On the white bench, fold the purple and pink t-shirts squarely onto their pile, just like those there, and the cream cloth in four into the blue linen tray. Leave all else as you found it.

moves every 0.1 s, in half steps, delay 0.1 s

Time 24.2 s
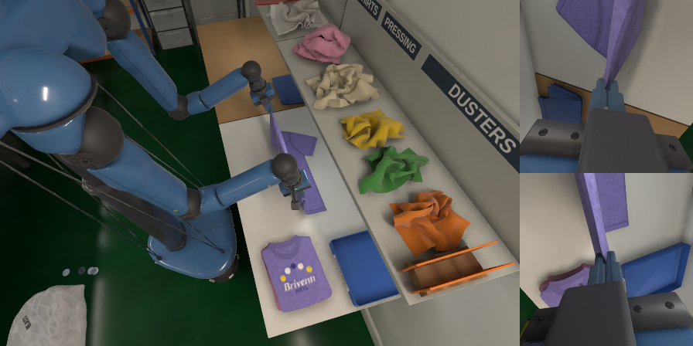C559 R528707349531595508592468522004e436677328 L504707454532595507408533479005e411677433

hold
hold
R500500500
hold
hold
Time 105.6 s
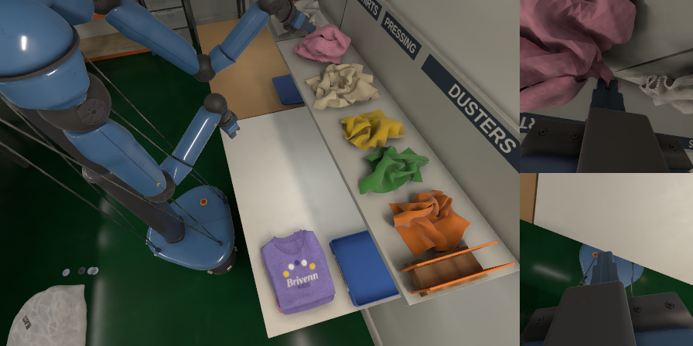C559 R463704417511597523570509429000e413668339 L544638492572560535451509586004e439650455

L489428485501506478500
L489430485501504478500
L491430485501504480500
L491430485501504480500
L487430484501504480500
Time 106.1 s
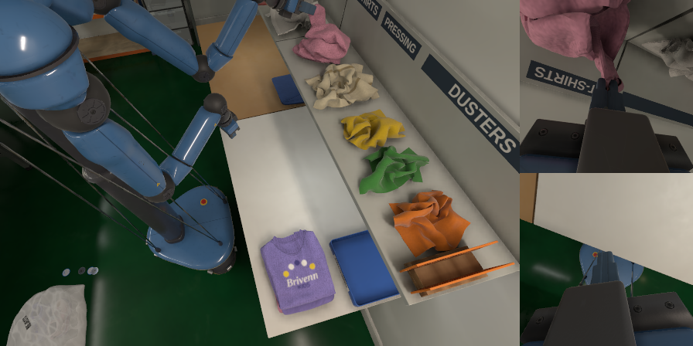C559 R463704417511597523570509429000e413668339 L541616487585542531458519589004e438651455

L486428482501506480500
L486428482501506480500
L485430484501504480500
L486430482501504480500
L486430482501504480500
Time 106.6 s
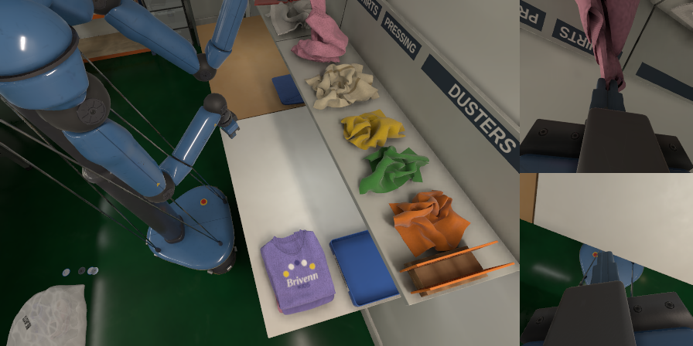C559 R462704417511597523570509429000e413668339 L537597483593524528466526591004e440649455

L484432482500504482500
L482432481502504484500
L480432483504504484500
L480434483504502484500
L478434480504502484500
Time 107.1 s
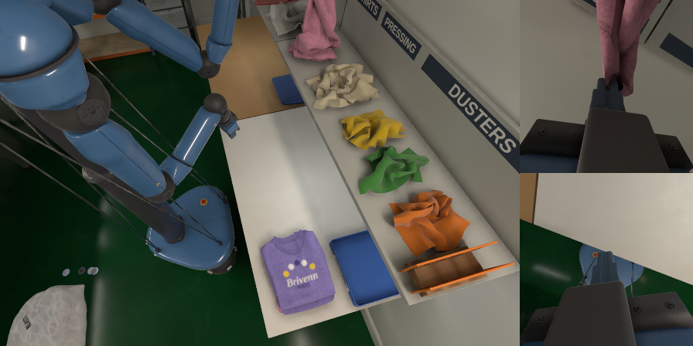C559 R463704417511597523570509429000e413668339 L532578478597508525474529592004e444646455

L476434480503504486500
L476434480503504486500
L474434479503504486500
L476442480503504486500
L478448482503502488500
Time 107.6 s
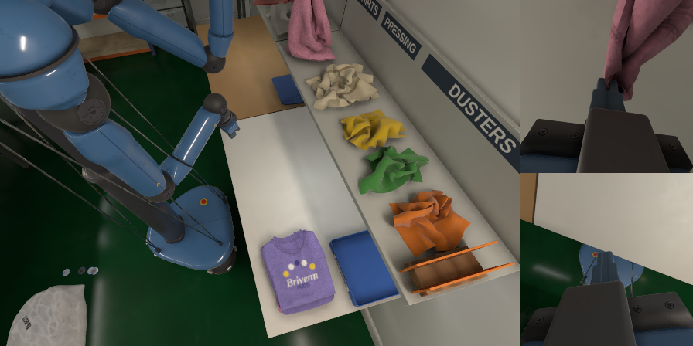C559 R463704417511597523570509429000e413668339 L525560472597495522481529594004e449641455

L483458487502502492500
L488472491501502494500
L493486494
hold
L500498500
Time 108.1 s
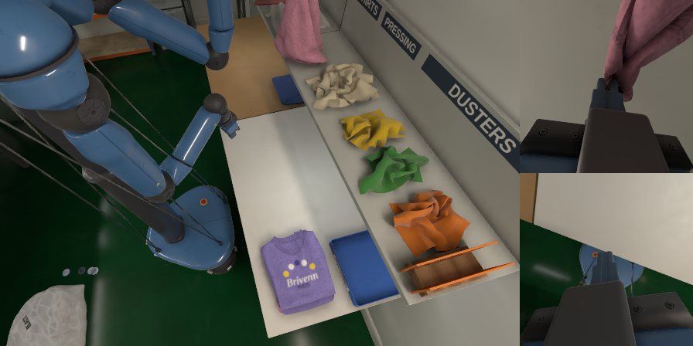C559 R463704417511597523570509429000e413668339 L522552469597489521483529594004e453637455

hold
hold
hold
hold
hold
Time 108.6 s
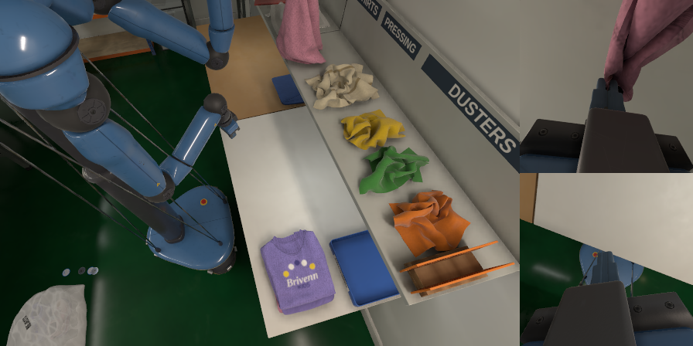C559 R463704417511597523570509429000e413668339 L522552470597489521483529594004e453637455

hold
B496499500
B486497499
B472494498
L485492492500500498500 B459491497
